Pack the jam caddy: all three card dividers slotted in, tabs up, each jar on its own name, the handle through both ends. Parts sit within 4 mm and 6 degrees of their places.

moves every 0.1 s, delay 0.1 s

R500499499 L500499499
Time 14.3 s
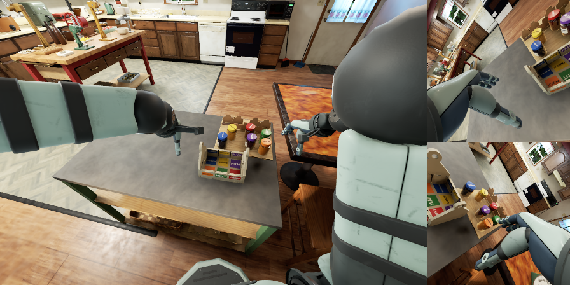C546 R565594342500600500484499599081t513490603i518589604m503590605r489590602e534511276 L469590339500600500516500401081t513510603i518411604m503411605r489410602e435512264 E491546

B502501504
B506504514
B511508527
B516512540
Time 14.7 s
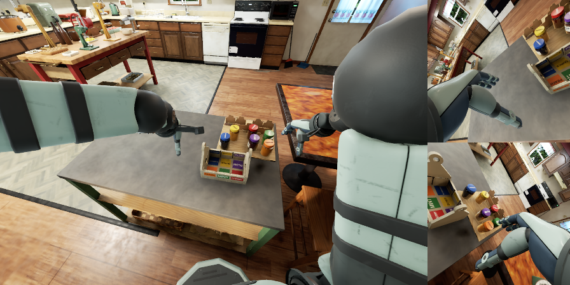C546 R565594343499600501484499599081t513490603i518589604m503590605r489590602e532511277 L468590340500600500516500401081t513510603i518411604m503411605r489410602e434512265 E491546

B521515551
B524518560
B527520567
B529522572
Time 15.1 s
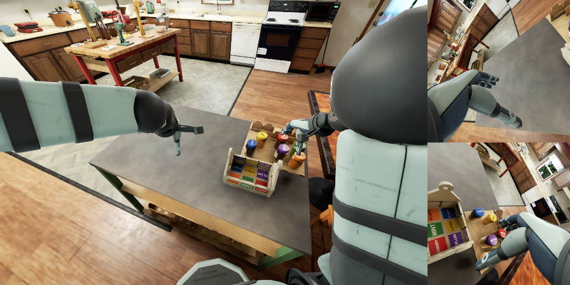C546 R565594342500600500484500599081t513490603i518589604m503590605r489590602e533511276 L468591339500600500516500401081t513510603i518411604m503411605r489410602e435512264 E491546

L499499497 B529522574
B528522573
L499499498 B527521569
B526519564
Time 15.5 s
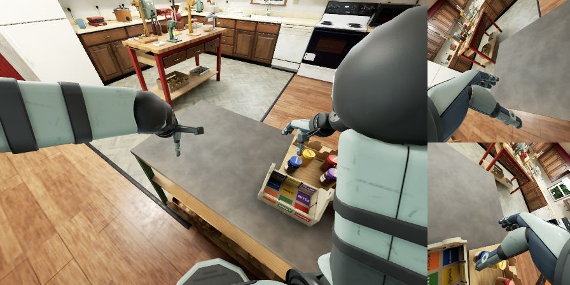C546 R566594342500600500484500599081t513490603i518589604m503590605r489590602e534511276 L469591339500600500516500401081t513510603i518411604m503411605r489410602e435512263 E491546

B522516556
B518513545
B513510533
B508506521
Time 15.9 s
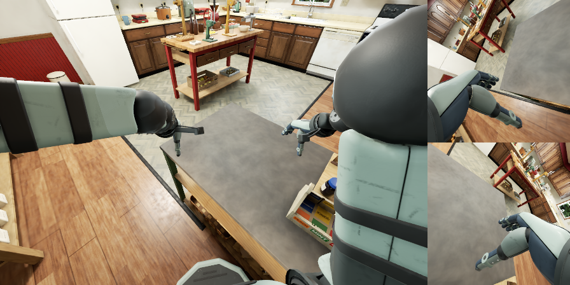C546 R566594342500600500484500599081t513490603i518589604m503590605r489590602e534511275 L469591339501600500516500401081t513510603i518411604m503411605r489410602e436512263 E491546

hold
hold
hold
hold
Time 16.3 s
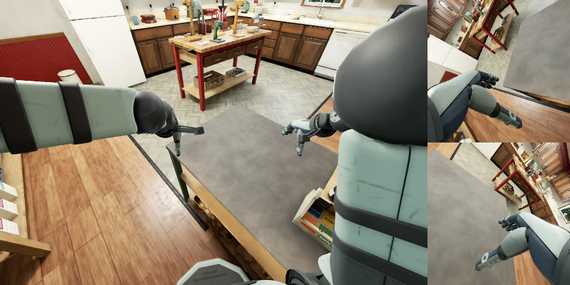C546 R565594342500600501484499599081t513490603i518589604m503590605r489590602e533511276 L469590339500600500516500401081t513510603i518411604m503411605r489410602e435512264 E491546

hold
hold
hold
hold
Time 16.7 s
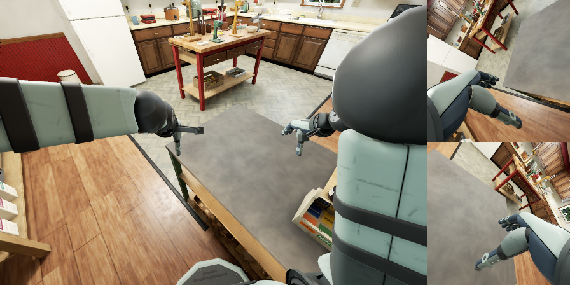C546 R565594342500600500484500599081t513490603i518589604m503590605r489590602e534511276 L469591339500600500516500401081t513510603i518411604m503411605r489410602e435512264 E491546

R500499498
hold
E497500
E479501
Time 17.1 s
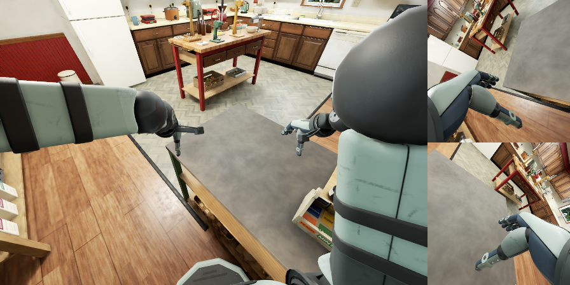C546 R565594342500600500484500599081t513490603i518589604m503590605r489590602e533511276 L468590339500600500516500401081t513510603i518411604m503411605r489410602e435512264 E491546

E450503
E416504
E392505
E383506
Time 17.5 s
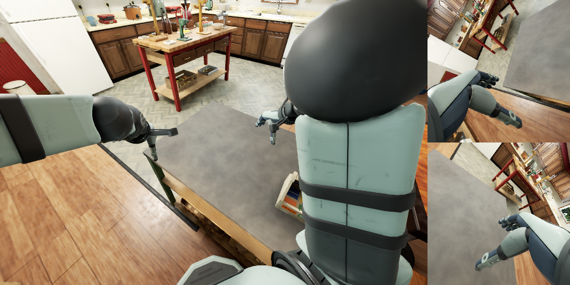C547 R530594357500600500456500590081t513490603i518589604m503590605r489590602e519511285 L438590326500600500544500410081t513510603i518411604m503411605r489410602e428512244 E474547

E393505
E419504
hold
hold
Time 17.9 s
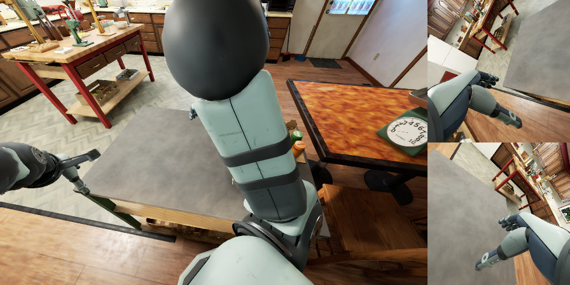C548 R479593360499600500425500566081t513490603i518589604m503590605r489590602e497511289 L406590296500600500575500434081t513510603i518411604m503411605r489410602e429511216 E451548

hold
hold
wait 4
R500500502
R500502507502499499500e502501507
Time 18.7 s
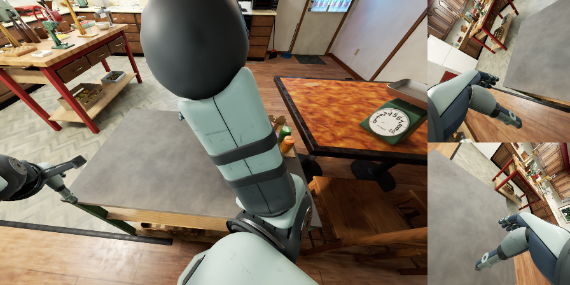C548 R476593359499600500423500564081t513490603i518589604m503590605r489590602e495511289 L405590294500600500577500436081t513510603i518411604m503411605r489410602e429511215 E450548

R499505513503499497500e505500511
R498506519504499497500e507500516
R497507526506498497500e509502520
R495508531508498496500e511503524
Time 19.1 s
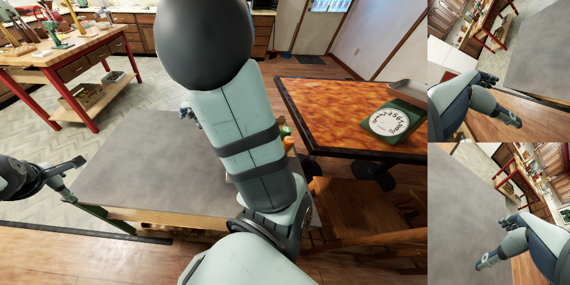C548 R475596367503600505422499563081t513490603i518589604m503590605r489590602e499511296 L405590294500600500577500436081t513510603i518411604m503411605r489410602e429512215 E450548

R493508536509499496500e513504527
R491505540510500497500e515506530
R491502543512501498500e518509531
R491497546513503499500e521511532
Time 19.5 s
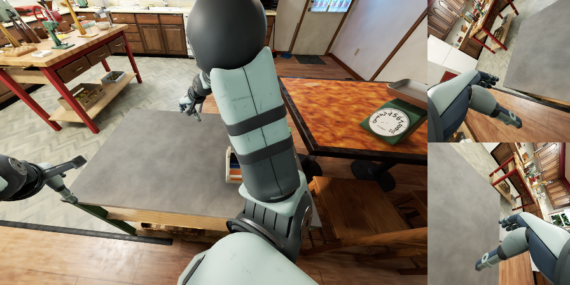C548 R472599384508598519421495561081t513490603i518589604m503590605r489590602e506513308 L405590294500600500577500436081t513510603i518411604m503411605r489410602e429511215 E450548

R494492548513506500500e522513533
R500488550513509501500e524516533
R508485550512512502500e525519533
R519483547510516502500e527520530
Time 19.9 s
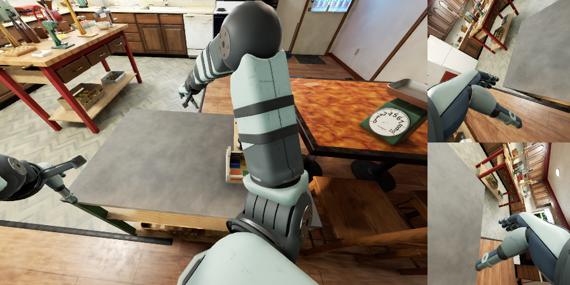C548 R470595407510593536428482567081t513490603i518589604m503590605r489590602e517520322 L405590294500600500577500436081t513510603i518411604m503411605r489410602e429511214 E450548

R531482543508519502500e527522528
R543485538505521502500e527524525
R554490532501523502500e526525522
R561496523498524502500e525525519
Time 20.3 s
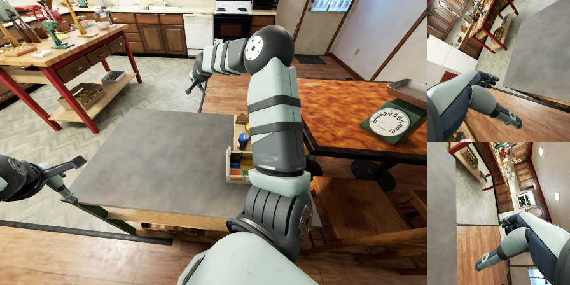C548 R486588426519590540452473583081t513490603i518589604m503590605r489590602e530529333 L405590293500600500577500436081t513510603i518411604m503411605r489410602e429511214 E450548

R565502514495523501500e524525516
R566508505492522501500e522524513
R563512497490521502500e519522510
R556514491489518502500e516519508
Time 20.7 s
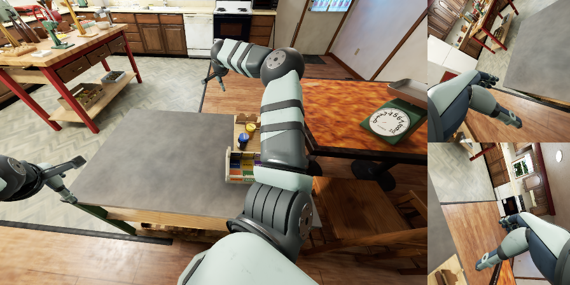C548 R515591431527594522484481597081t513490603i518589604m503590605r489590602e541540338 L405590293500600500577500436081t513510603i518411604m503411605r489410602e429511214 E450548

R547515487490515502500e514516506
R538514486491512502500e511514504
R529510487492509501500e506511503
R519506490494506501500e503508502
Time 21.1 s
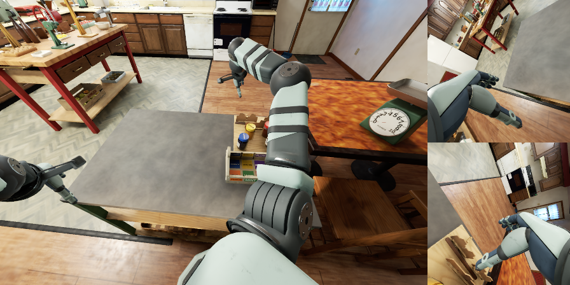C548 R534598426526597502506496600081t513490603i518589604m503590605r489590602e547546340 L405590293500600500577500436081t513510603i518411604m503411605r489410602e429511214 E450548

R509503494
hold
hold
hold
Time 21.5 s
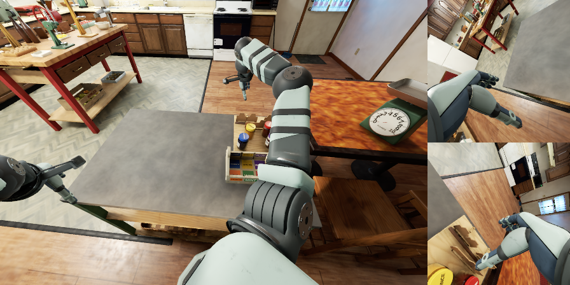C548 R538599424525597498509500600081t513490603i518589604m503590605r489590602e548547340 L405590293500600500577500436081t513510603i518411604m503411605r489410602e429511214 E450548

R500499498
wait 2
Ri501500500r500487501
Ri502500500m501500500r500463494
Rm502500500r502447471
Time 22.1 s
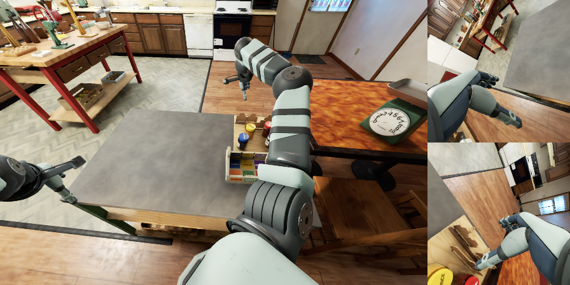C548 R538599424526597498509500600081t513490603i518589604m503590605r489583603e548547340 L405590293500600500577500436081t513510603i518411604m503411605r489410602e429511214 E450548

Rr502457456
Rr502481462
Rr501496481
Rr500499494
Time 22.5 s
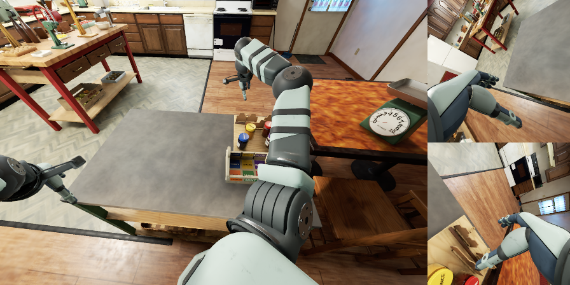C548 R538599424526597498509500600081t513490603i520589604m505590605r491534561e548547340 L405590293500600500577500436081t513510603i518411604m503411605r489410602e429511214 E450548

Rt500501500i500496501m500499500r500499496
R501504500t500504501i500493501m500495500
R502512503500501500500t500507501i500490501m500492500
R504524507t500510501i500490500m500490500
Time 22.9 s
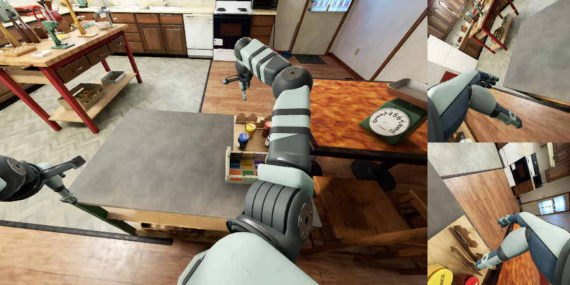C548 R538601425525597498509500600081t513492604i520584605m505587605r491533556e547548341 L405590293500600500577500436081t513510603i518411604m503411605r489410602e429511214 E450548

R505532510t500511501i500489500m500489500
R506539512t500511500i500489500m500489500
R505541514t500511500i500489500m500489500
R505540513t500510500i500489500m500489500
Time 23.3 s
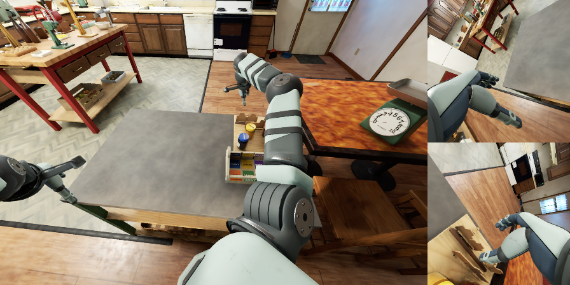C548 R540616430526597497510501599055t513504605i520570606m505574605r491533556e544556344 L405590293500600500577500436081t513510603i518411604m503411605r489410602e429511214 E450548

R504536510t500511500i500489500m500488500
R503528505t500511500i500488500m500488500
R502519501t500510500i500494500m500488500
R500509498t500510500i500495500m500495500
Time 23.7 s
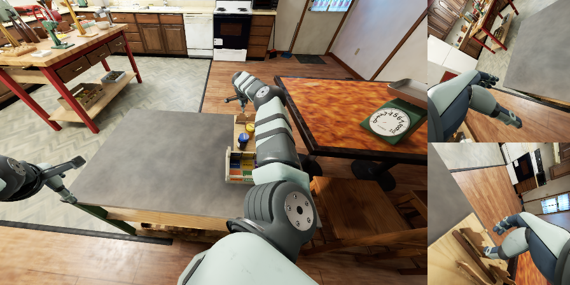C548 R542631434526597497510501600029t513517605i520557606m505560605r491533556e540564346 L405590293500600500577500436081t513510603i518411604m503411605r489410602e429511214 E450548

R500502497t500504500m500495500
Rt500505500
Rt500507498i500495499m500495499r500500499
Rt500501500i500499500m500499500r500501500
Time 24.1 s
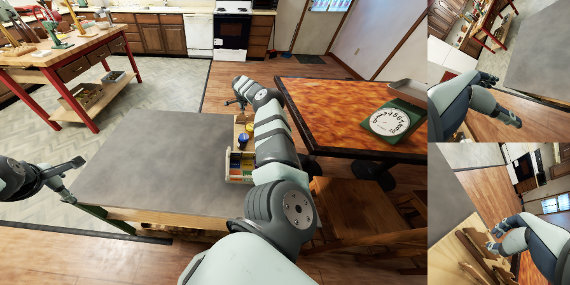C548 R541633434525597497510500600017t513524605i520554606m505554605r491533556e540564347 L405590293500600500577500436081t513510603i518411604m503411605r489410602e429511214 E450548

Rt500501500
hold
R501497496
hold
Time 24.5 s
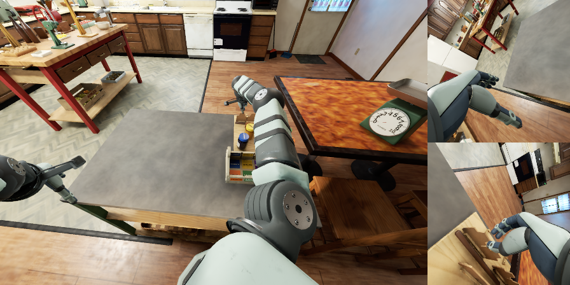C548 R542633434525597497510500600014t513526605i520553606m505553605r491534556e540564346 L405590293500600500577500436081t513510603i518411604m503411605r489410602e429511214 E450548

Rr500499500
hold
hold
R501503502
R502508505500500499500
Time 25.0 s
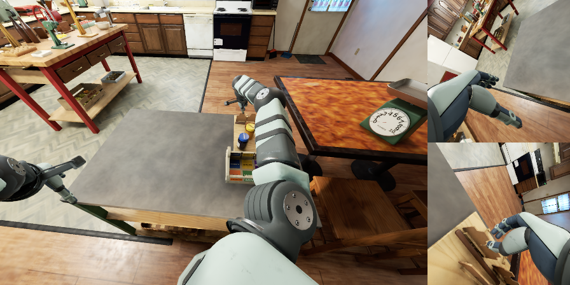C548 R542633434525597497510500600014t513526605i520553606m505553605r491533556e539565347 L405590293500600500577500436081t513510603i518411604m503411605r489410602e429511214 E450548

R502513504
R501515502501500500500
R501514499
R501511498
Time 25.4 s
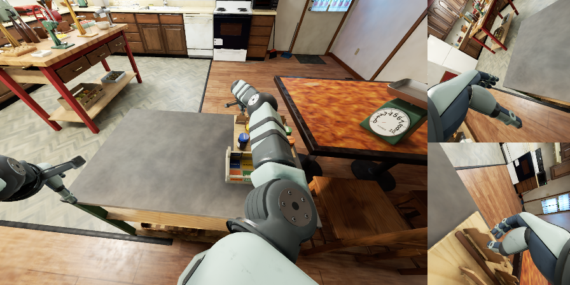C548 R542639436526597497510500600014t513526605i520553606m505553605r491533556e536570347 L405590293500600500577500436081t513510603i518411604m503411605r489410602e429511214 E450548

hold
hold
hold
R500499497t500504500i500496500m500496500
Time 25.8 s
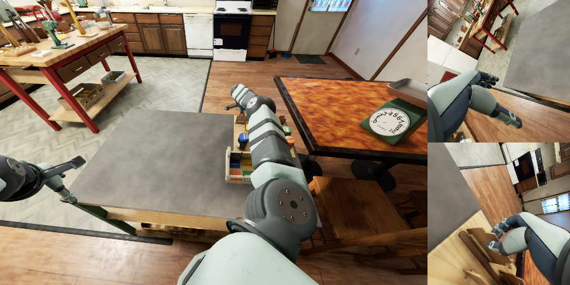C548 R543642437526597498510500599014t513526605i520553606m505553605r491533556e536571348 L405590293500600500577500436081t513510603i518411604m503411605r489410602e429511214 E450548

Rt500505500i500494500m500495500
Rt500505500m500495500
Rt500505500i500494500m500494500
Rt500505500i500494500m500495500
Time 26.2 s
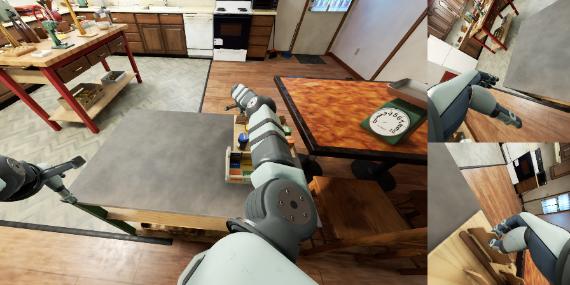C548 R542642436526597498510500600004t513531605i520547606m505548606r491533556e536571348 L405590293500600500577500436081t513510603i518411604m503411605r489410602e429511214 E450548

Rt500505500m500494500
R500493498t500502499i500497499m500499499
R500485498t500507497i499496498m500498498r500501499
R498477496500499500500t501510496i499496498m500497497r500500497
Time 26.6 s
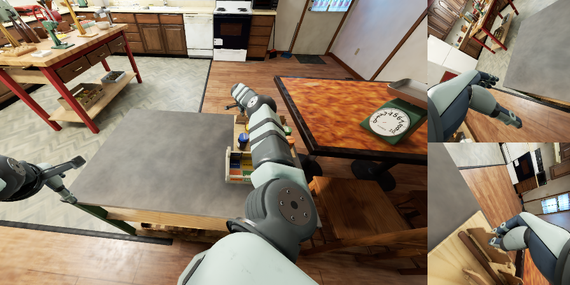C548 R542639436526597498510500599000t513531605i520543606m505544605r491534556e536569347 L405590293500600500577500436081t513510603i518411604m503411605r489410602e429511214 E450548

R496470493500497500500i499498498
R491471486500492500500t502511497i500498499m500495498r500500498
R484480478500486500500r500500498
R479486473500483500500e537489489
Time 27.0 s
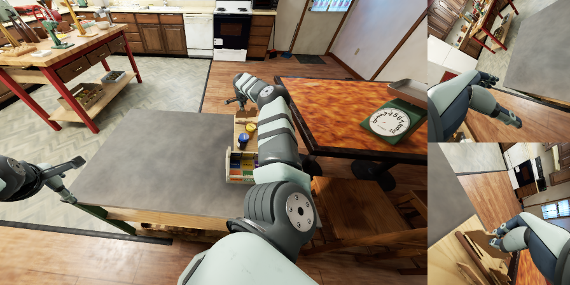C548 R538628432526596501498500600000t512532605i520541605m506544605r491534553e547559344 L405590293501600500577500436081t513510603i518411604m503411605r489410602e429511214 E450548

R477488473499482500500r500500498e533498489
R476488473499482500500
R476488473500481500500r500500498
R476487472500481500500
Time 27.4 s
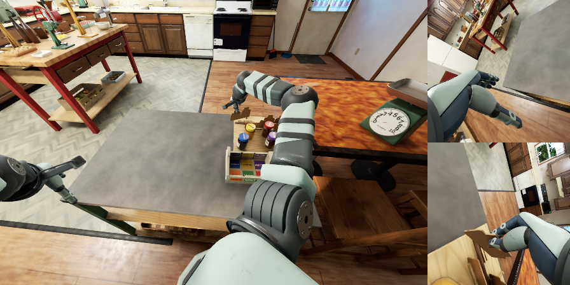C548 R528624421526596508470500596000t512532605i520541605m506544605r491534551e561560339 L405590293501600500577500436081t513510603i518411604m503411605r489410602e429511214 E450548

R477487472500482500500t503511496m499495498r500501498
R477488473500482500500e514516495
R478488473499482500500e511519496
R478488473499482500500e508515497
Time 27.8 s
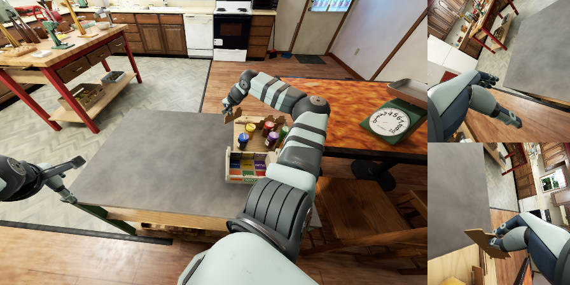C548 R517618410523596515445500584000t513531605i520541605m506544605r491535549e568567336 L405590293500600500577500436081t513510603i518411604m503411605r489410602e429511214 E450548

R478488473500482500500r500501499e505509498
R478488473500482500500e504506499
R478487473499482500500
R478488473499482500500
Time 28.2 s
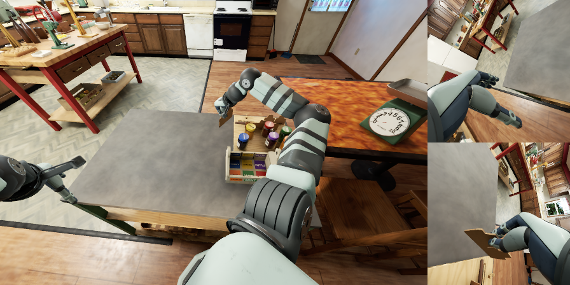C548 R507613398518596520425501566000t513531605i520541605m506544605r491536548e570570336 L405590293500600500577500436081t513510603i518411604m503411605r489410602e429511214 E450548

R478487473500482501500
R478488473499482501500
R478488474499482500500
R478487474500482500500
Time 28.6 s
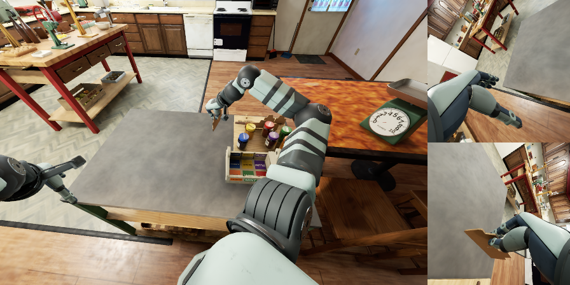C548 R497608388512596524409501542000t513531605i520541605m506544605r491536548e570569336 L405590293500600500577500436081t513510603i518411604m503411605r489410602e428511214 E450548

R478487473500482500500
R478488473500482500500
R478488474500482500500
R478488474499482500500
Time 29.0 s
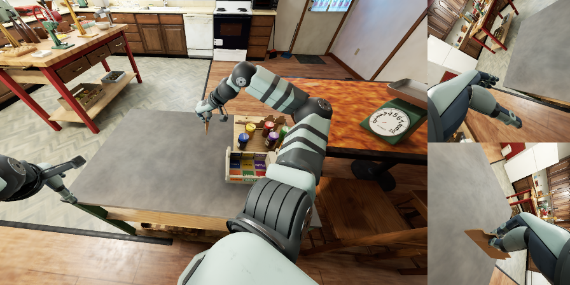C548 R487603376505596527401501516000t513531605i520541605m506544605r491536548e568564336 L405590293500600500577500436081t513510603i518411604m503411605r489410602e429511214 E450548

R478488474499482500500
R478488474500482500500
R478488474500482501500
R479487474500482501500
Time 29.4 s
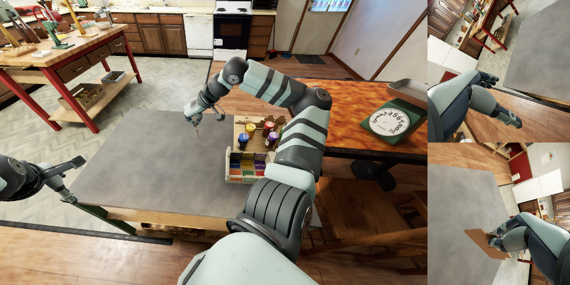C548 R477599366498596527401501488000t513531605i520541605m506544605r491536548e564557337 L405590293500600500577500436081t513510603i518411604m503411605r489410602e429511214 E450548

R479487474499482500500
R481489476499484500500t503512497i499499500
R484492481500487500500e487491503
R490494488500492500500
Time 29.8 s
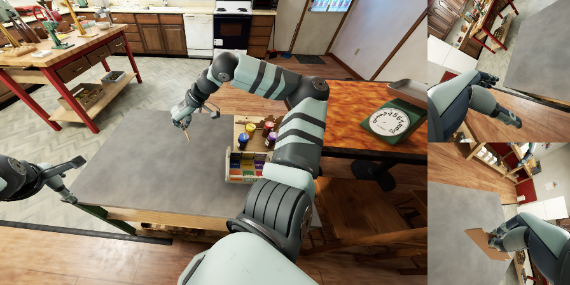C548 R468594356492596525406501465000t513532605i520543606m506544605r491536548e558551338 L405590294500600500577500436081t513510603i518411604m503411605r489410602e429511215 E450548

R496497495500497500500
Rt502511496i499495498
hold
hold
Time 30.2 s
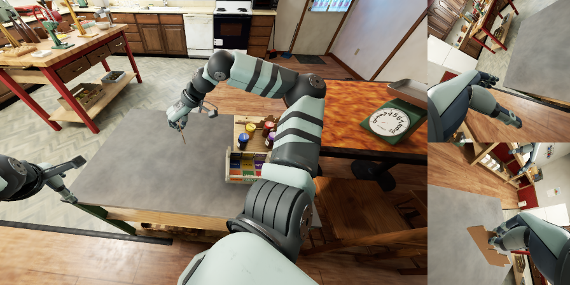C548 R467594355491596525407501462000t514533605i520544606m506544605r491536548e557550338 L405590293500600500577500436081t513510603i518411604m503411605r489410602e429511214 E450548

hold
hold
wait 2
B498500496
B493499485
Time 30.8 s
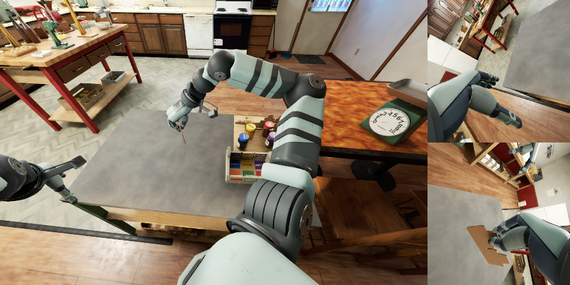C548 R467594355491596525407501462000t514533605i521544606m506544605r491536548e558550338 L405590293500600500577500436081t513510603i518411604m503411605r489410602e429511215 E450548

B486499470
R503499498 B479498455
B474498443
B470498435
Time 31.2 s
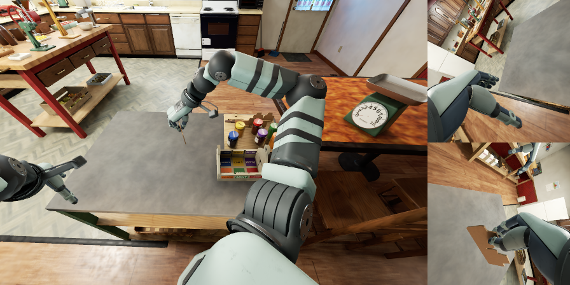C548 R468594355491596525407502462000t514533605i521544606m506544605r491536548e563551336 L405590293501600500577499436081t513510603i518411604m503411605r489410602e431511215 E450548

B469498431
R499499498 B469498432
B471498436
B474499444
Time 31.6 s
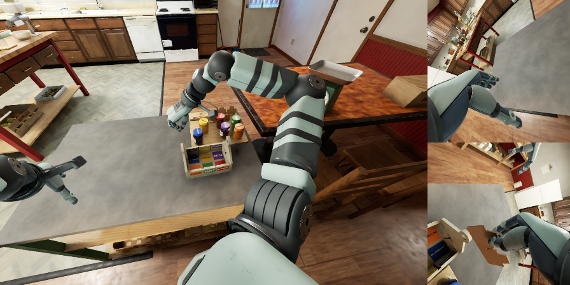C548 R467594355491596525407501462000t514533605i521544606m506544605r491536548e561550336 L405590293500600500577500436081t513510603i518411604m503411605r489410602e429511215 E450548

B480499455
B486499469
B493499485
hold
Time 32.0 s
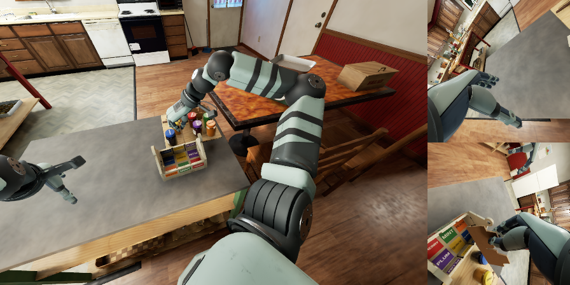C548 R466594355491596525407501462000t514533605i521544606m506544605r491536548e556550339 L404590294500600500577500436081t513510603i518411604m503411605r489410602e428512215 E450548

hold
hold
hold
hold
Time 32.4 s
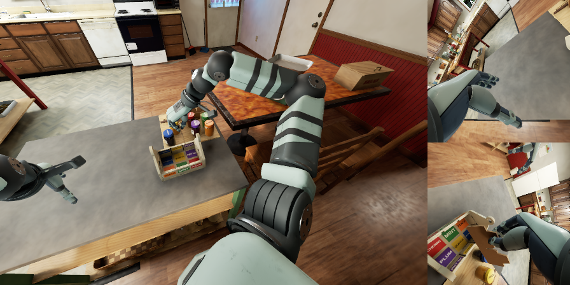C548 R467594355492597525407502462000t514533605i521544606m506544605r491536548e558550338 L405590293501600500577499436081t513510603i518411604m503411605r489410602e429511214 E450548

Rt500510496
hold
hold
R500509499501500501500
